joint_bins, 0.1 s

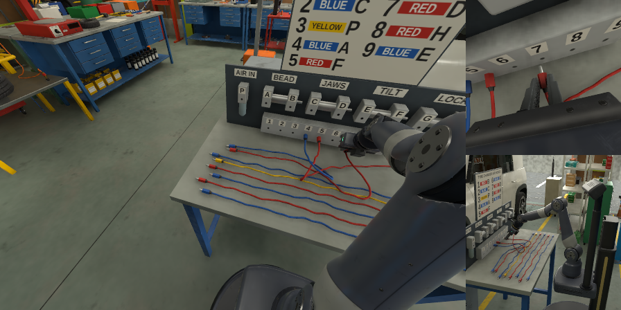R joints 14 28 86 14 33 -23, 616 -106 52, 58 -1 -82, -1 -100 0, 16. Torso joints 325. Base. Camera 18 177 531, 66 20 -73, 29 -96 0

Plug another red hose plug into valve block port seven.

128 128 128 128 128 128 0 128 128 128 128
